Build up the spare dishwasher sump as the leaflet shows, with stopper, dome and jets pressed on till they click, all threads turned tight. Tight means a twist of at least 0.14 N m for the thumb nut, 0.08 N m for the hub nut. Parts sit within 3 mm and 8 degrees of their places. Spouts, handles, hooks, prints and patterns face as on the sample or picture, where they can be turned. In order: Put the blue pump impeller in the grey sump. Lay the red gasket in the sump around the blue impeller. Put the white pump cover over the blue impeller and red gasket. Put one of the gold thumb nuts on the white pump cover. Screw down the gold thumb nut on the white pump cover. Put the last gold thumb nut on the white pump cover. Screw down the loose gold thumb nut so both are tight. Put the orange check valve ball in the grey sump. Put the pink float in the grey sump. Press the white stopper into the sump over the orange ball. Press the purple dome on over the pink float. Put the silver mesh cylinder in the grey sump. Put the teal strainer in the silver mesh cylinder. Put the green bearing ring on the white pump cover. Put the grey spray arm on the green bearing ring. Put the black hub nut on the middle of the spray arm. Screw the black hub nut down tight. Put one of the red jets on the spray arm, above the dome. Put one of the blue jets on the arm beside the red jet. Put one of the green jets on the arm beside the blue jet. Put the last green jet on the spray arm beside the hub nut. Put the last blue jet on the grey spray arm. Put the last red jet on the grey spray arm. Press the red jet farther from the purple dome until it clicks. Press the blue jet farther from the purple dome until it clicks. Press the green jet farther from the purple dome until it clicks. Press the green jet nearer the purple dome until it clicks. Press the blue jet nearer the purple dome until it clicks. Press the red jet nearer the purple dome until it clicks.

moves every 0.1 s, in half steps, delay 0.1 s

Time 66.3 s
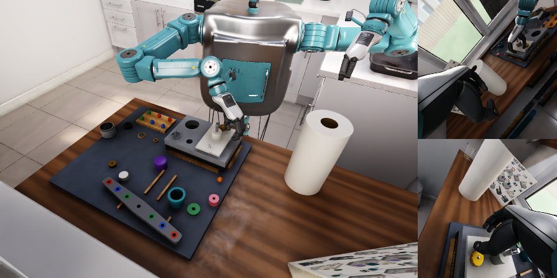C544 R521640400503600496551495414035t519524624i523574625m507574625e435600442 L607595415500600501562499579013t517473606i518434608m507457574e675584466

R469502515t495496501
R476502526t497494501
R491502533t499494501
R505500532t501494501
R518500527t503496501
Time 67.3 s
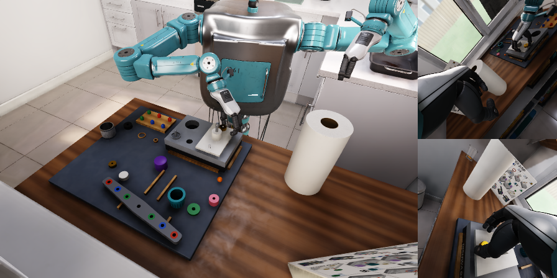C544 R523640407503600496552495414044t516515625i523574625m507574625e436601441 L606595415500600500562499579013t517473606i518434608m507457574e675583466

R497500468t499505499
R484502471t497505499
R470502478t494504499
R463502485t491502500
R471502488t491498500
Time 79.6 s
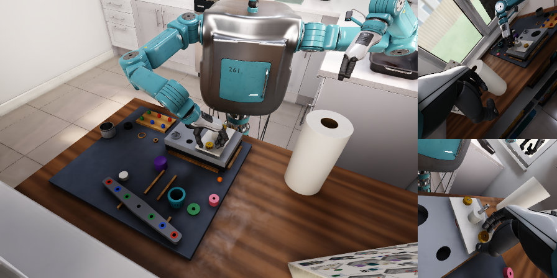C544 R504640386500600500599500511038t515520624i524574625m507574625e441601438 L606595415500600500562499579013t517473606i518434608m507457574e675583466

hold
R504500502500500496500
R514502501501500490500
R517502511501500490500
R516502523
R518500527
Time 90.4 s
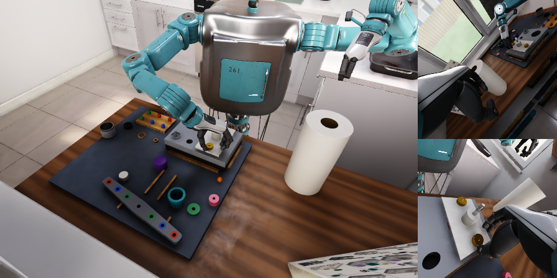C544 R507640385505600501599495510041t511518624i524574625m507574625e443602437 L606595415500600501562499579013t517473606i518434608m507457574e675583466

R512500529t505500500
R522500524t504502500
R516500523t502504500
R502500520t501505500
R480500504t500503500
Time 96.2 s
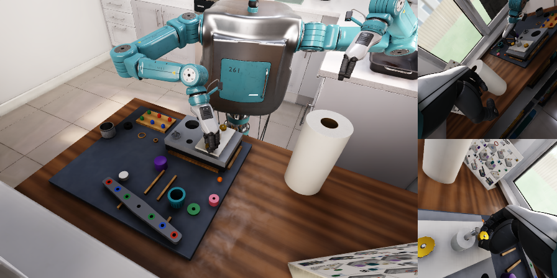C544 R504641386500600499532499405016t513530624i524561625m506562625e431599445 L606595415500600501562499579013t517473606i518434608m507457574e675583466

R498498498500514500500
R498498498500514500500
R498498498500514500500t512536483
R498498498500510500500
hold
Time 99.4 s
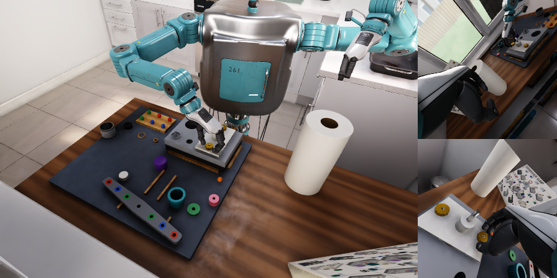C544 R504640386500600500586500449031t515524624i524570625m506570625e431599445 L606595415500600500562499579013t517473606i518434608m507457574e675583466

R500500500500462500500
R500500500500462500500
R500500500500464500500e519498484
R500500500500464500500
R500500500500464500500
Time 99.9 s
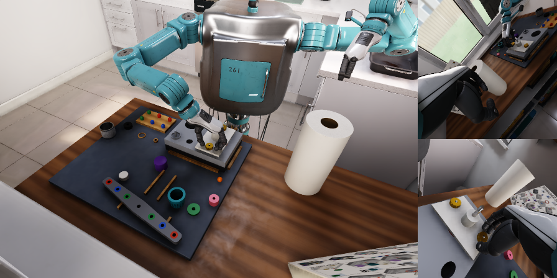C544 R504640386500600501598500480031t515524624i524570625m506570625e435600442 L606595415500600500562499579013t517473606i518434608m507457574e675583466

R500500500500464500500
R500500500500464502500
R500500500500464502500
R500498500500464500500
R500498500500464500500
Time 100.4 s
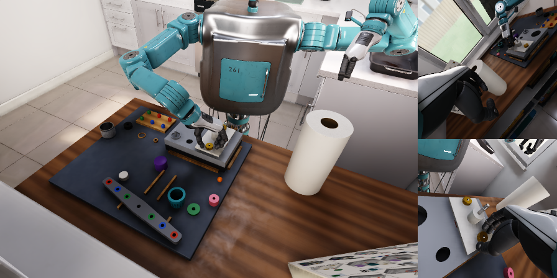C544 R504640386500600501599500517031t515524624i524570625m506570625e443601436 L606595415500600500562499579013t517473606i518434608m507457574e675583466

R500500500500466500500
R500500500500478500500
R500500500
hold
hold
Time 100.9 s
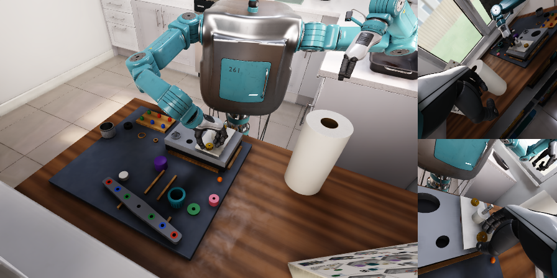C544 R504640386500600501593500536031t515524624i524570625m506570625e447600434 L606595415500600501562499579013t517473606i518434608m507457574e675583466

Rt500504500i500495500m500495500
hold
Rt500504500i499495500m500495500
Rt500503500i499495500m500495500
Rt500498500i500495500m500495500
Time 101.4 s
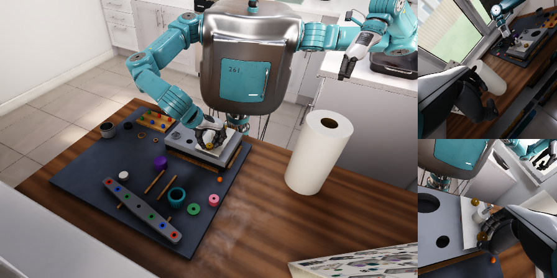C544 R504640386500600501593500535022t515527624i524564625m506564625e447600434 L606595415500600500562499579013t517473606i518434608m507457574e675583466

Ri500497500m501500500
Rt501513497i499495498m500495497
Rt502527491i498489495m499489494
Rt504535486i497483493m499484492
hold
R502500500500508500500t503532487m499484493
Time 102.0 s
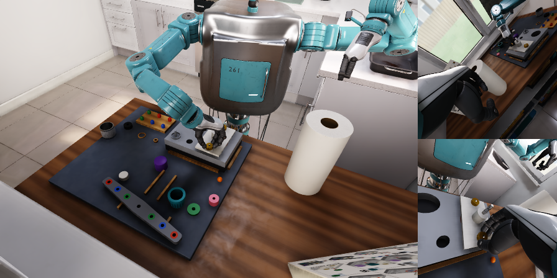C544 R504640386500600500594500535016t516530623i524562625m506562624e447600434 L606595415500600500562499579013t517473606i518434608m507457574e675583466

R500502500500522500500i497482493e479498510
R500506500500532500500t503528488m499484493
R498508498500536500500
R498508498500538500500
R498508496500538500500t506528487i498488495m499484492
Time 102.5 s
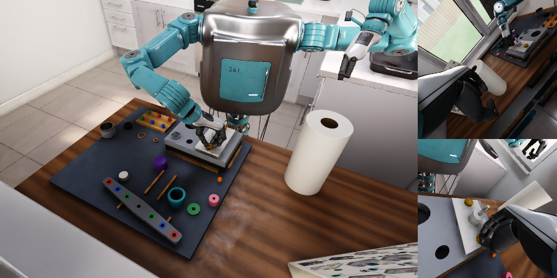C544 R504639386500600500600500510008t512535623i523556624m506561625e441600438 L606595416500600500562500579013t517473606i518434608m507457574e675583466

R498510496500538500500
R498508496500538500500
R498508494500534500500
R498508494500524500500
R498508494500518500500e491496507
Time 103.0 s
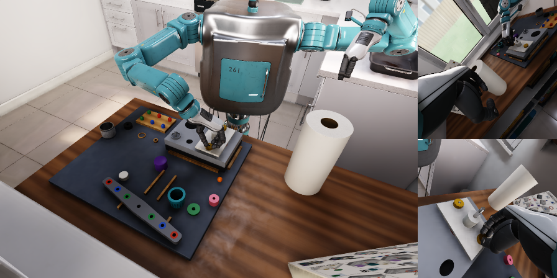C544 R504639386500600500598500482007t510536622i523555623m505561625e435600442 L606595416500600500562500579013t517473606i518434608m507457574e675583466

R498510494500516500500e491494507
R498510494500514500500
R498510494500514500500
R498510494500516502500
R496510494500516500500
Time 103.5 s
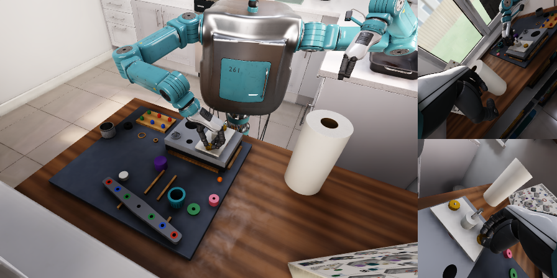C544 R505639386500600500596500472007t509536622i523555623m505560625e434599443 L606595416500600500562500579013t517473606i518434608m507457574e675583466

R496510494500514500500
R496510494500514500500
R496510494500514500500
R496510494500516500500
R496510494500516500500
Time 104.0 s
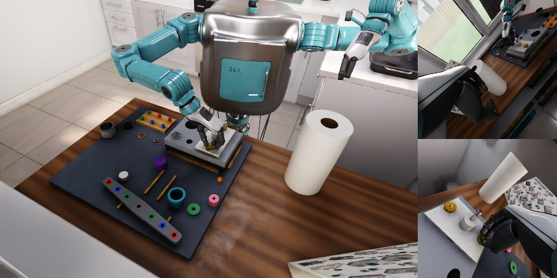C544 R505639386500600500592500462007t508536622i523555623m505561625e432599444 L607595416500600500562500579013t517473606i518434608m507457574e675583466

R496510494500516502500
R496510494500514502500
R496510494502514500500
R494510495502516500500
R494510495500516500500
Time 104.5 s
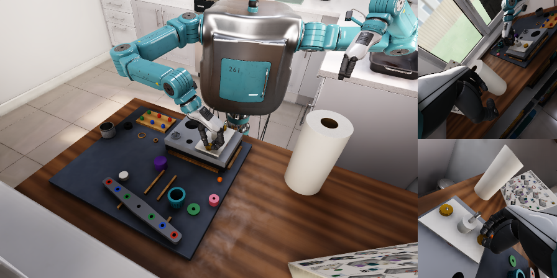C544 R505639386500600500587500451006t507536622i523554623m505560624e431598445 L607595416500600500562500579013t517473606i518434608m507457574e675583466

R494510495500520500500
R500502498500496500500
hold
hold
hold
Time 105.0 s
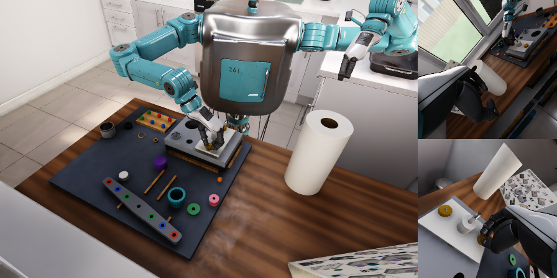C544 R505639386500600500587500451006t507536622i523554623m505560624e431598445 L606595415500600500562499579013t517473606i518434608m507457574e675583466

hold
Rt511525489i498492496m501486493
Rt509512496i499501499m501495497
Rt508494501i501512502m501506500
Rt507487502i502516502m500510501
Rt507485503i501516503m500512502
R500504502t505485502i500508501m500506501
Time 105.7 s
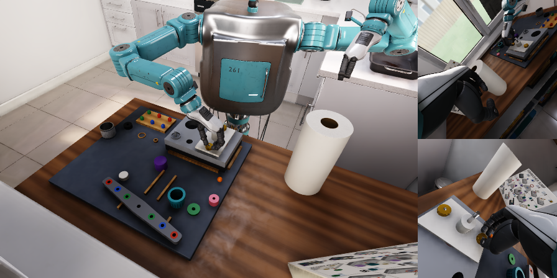C544 R505639386500600500587500450021t512531623i524567625m506568625e431598445 L606595415500600500562499579013t517473606i518434608m507457574e675583466

Rt504488501i499502500
Rt501498500
Rt499503500i500499500
hold
hold
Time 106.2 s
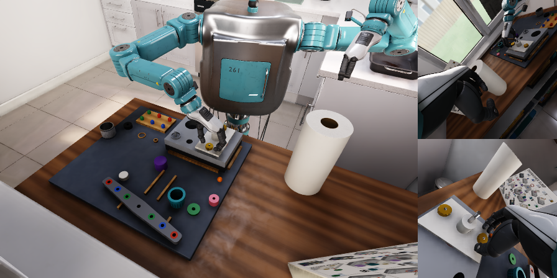C544 R505639386500600500587500450036t517520624i524571625m506572625e431598445 L606595415500600500562499579013t517473606i518434608m507457574e675583466

Rt499501500
hold
R500498500
R500482500
R500462502500498500500
R505444510500488500500
R510438519500476500500
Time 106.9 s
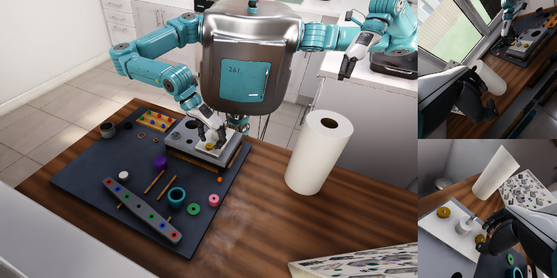C544 R505634387500600500587500451034t515522624i524571625m506572625e431595445 L606595415500600500562499579013t517473606i518434608m507457574e675583466

R514448525500468500500
R514466529502464500500
R514480529502462500500
R514486529500462500500
R515490531500462500500
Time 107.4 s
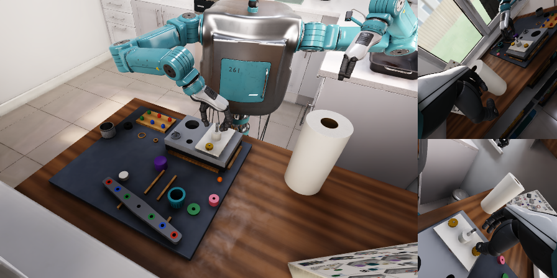C544 R508624393500600500598500480034t515522624i524571625m506572625e434593442 L606595415500600501562499579013t517473606i518434608m507457574e675583466

R515490531500462500500e513494489
R515494531500462500500
R515498531502464500500
R515502531502464500500
R515506531500462500500
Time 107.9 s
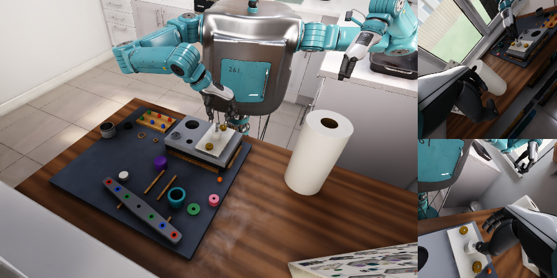C544 R512622402500600500599500514034t515522624i524571625m506572625e437593439 L606595415500600501562499579013t517473606i518434608m507457574e675583466

R515518531500462500500
R514530529500464500500
R512554523500470500500
R508574519500478500500e508532499
R505572512500486500500
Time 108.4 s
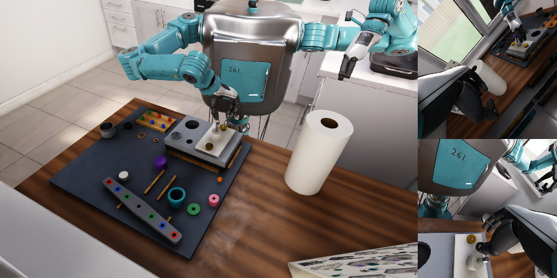C544 R516631409500600500590500544034t515522624i524571625m506572625e441600437 L606595415500600500562499579013t517473606i518434608m507457574e675583466

R500552504
R500528500
hold
hold
hold
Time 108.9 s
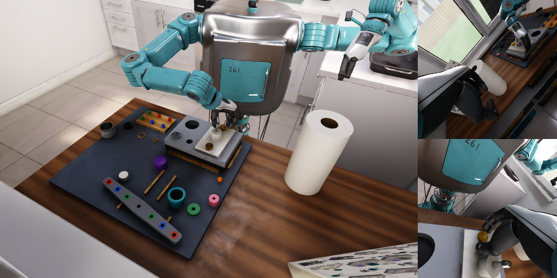C544 R516640410500600500588500547034t515522624i524571625m506572625e441603438 L606595415500600501562499579013t517473606i518434608m507457574e675583466

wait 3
Rt500505500i500495500m500495500
hold
Rt500505500i500494500m500495500
Rt500504500i500494500m500495500
Rt500504500i500494500m500495500
Rt500499500i500499500m500495500
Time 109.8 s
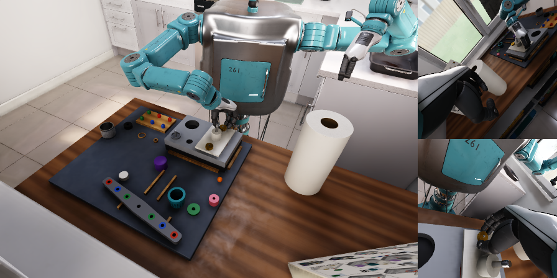C544 R516640410500600500588500547022t515527625i524564626m506565625e441603438 L606595415500600501562499579013t517473606i518434608m507457574e675583466

Rt500506499i499496499m500497499
Rt502520494i498490497m500492496
Rt503527490i498487495m499489494
hold
R500500500500508500500t502526490i498486495m499488495
R502500500500522500500t502526490i497485495m500488495
R502500500500532500500t502527490m500487495
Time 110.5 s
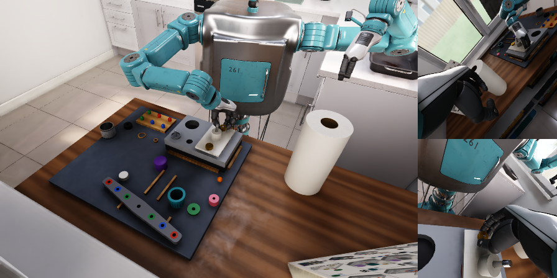C544 R516640410500600500590500544017t516530624i525562625m506562625e441603438 L606595415500600501562499579013t517473606i518434608m507457574e675583466

R502500500500538500500t503529488i497485494m500487494
R502500500500538500500t504531487i497484494m499485493
R502500498500538500500t507534485i496483493m499483492
R502498498500538500500t508535485
R502498498500538500500t510534485e479488516
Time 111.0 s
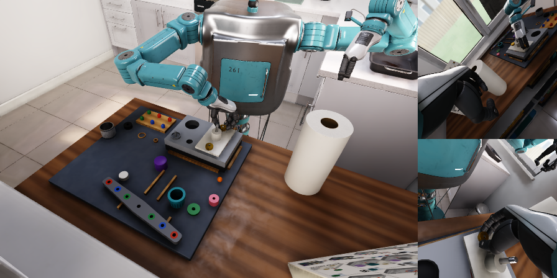C544 R516640410500600500600500509016t510531624i524560625m506563625e434603444 L606595416500600500562499579013t517473606i518434608m507457574e675583466

R502500496500540500500
R502498496500540500500t513535484
R500498496498536500500
R500498494498526500500
R500498494500518498500t515535484
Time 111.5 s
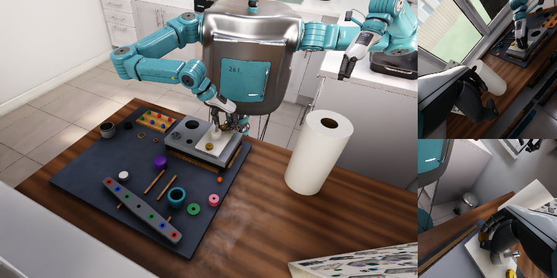C544 R516640410500600500598500479015t508531624i523560625m506563625e430601447 L606595416500600500562499579013t517473606i518434608m507457574e675583466

R500498494500514500500
R500498494498514500500
R500498494498514500500
R500498494500516500500t517535484
R500498494500516500500
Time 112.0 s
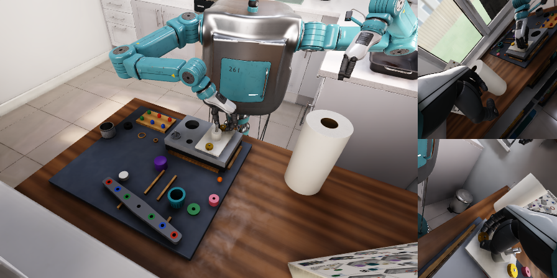C544 R516640410500600501595500468015t509531624i523560625m506563625e429601448 L606595416500600500562500579013t517473606i518434608m507457574e675583466

R500500500500500500500
hold
Rt517536483i497484494m499482491
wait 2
Rt515532486i497485494m498483492
Rt507516496i499493498m499492497
Rt499500500i500501500m501500500
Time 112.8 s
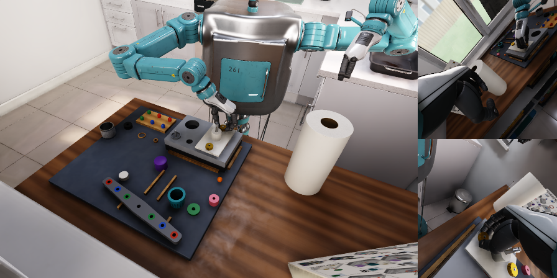C544 R516640410500600501595500468016t511530624i523560625m505563625e429601448 L606595415500600500562499579013t517473606i518434608m507457574e675583466

Rt500499500m501501500
Rt501499500i500502500m501501500
Rt501499500i500502500m500502500
Rt501497500i500504500m500504500
Rt503493500i500509500m500508500
Rt504494500m500506500
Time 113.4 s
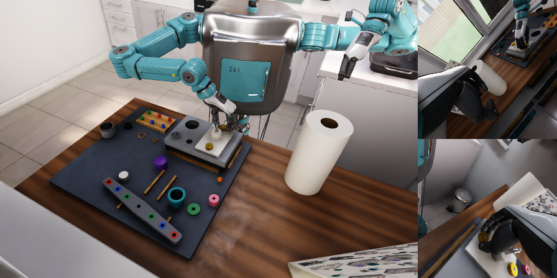C544 R516640410500600501595500468023t510527624i524564625m507566626e429601448 L606595415500600501562499579013t517473606i518434608m507457574e675583466

Rt504497500i500505500m500502500
Rt502500500i500501500
Rt501501500
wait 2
R500480500t501501500m500499500
R500454498t501505499i500498499m500497499
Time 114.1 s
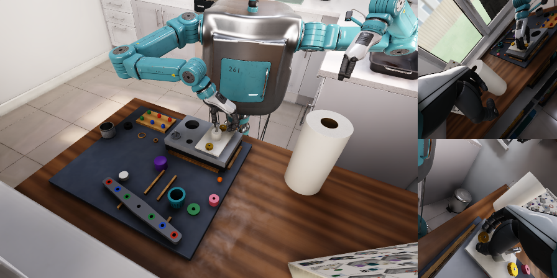C544 R516640410500600501595500468034t515522624i524571625m507571625e429600448 L606595415500600500562499579013t517473606i518434608m507457574e675583466

R501426488500502500500t500501500i500499500m500499500
R498414474500506500500
R495424444500512500500
R495450416500518500500
R494482396500522500500e536482469
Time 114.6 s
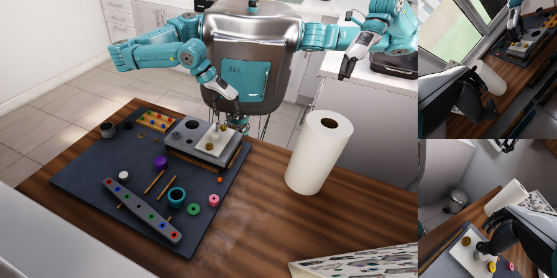C544 R515622402500600501592500462031t515524624i524570625m507570625e433592442 L606595416500600500562500579013t517473606i518434608m507457574e675583466

R493506390498524500500e538490471
R493520388498524500500
R493532392498524500500
R492556404498522502500
R494576422498518502500
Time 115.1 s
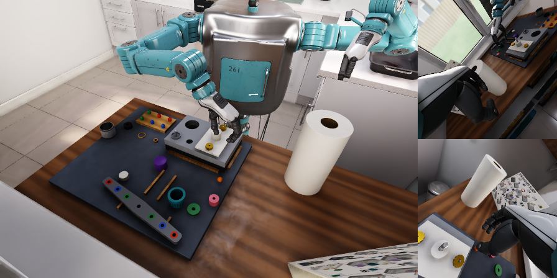C544 R514624376501600501583500445031t515524624i524570625m507570625e442592436 L606595416500600500562499579013t517473606i518434608m507457574e675583466

R496592450498512500500
R498598474
R499582490498502500500e504534504
R500558498
R500528500
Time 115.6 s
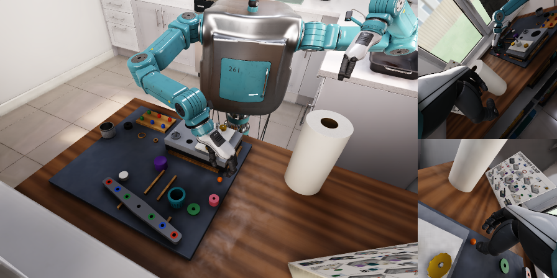C544 R513645364500600501578500437031t515524624i524570625m507570625e448601434 L606595415500600500562499579013t517473606i518434608m507457574e675583466

hold
hold
hold
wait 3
R500510502m500499500
R500522504t501509498i499496499m499495498
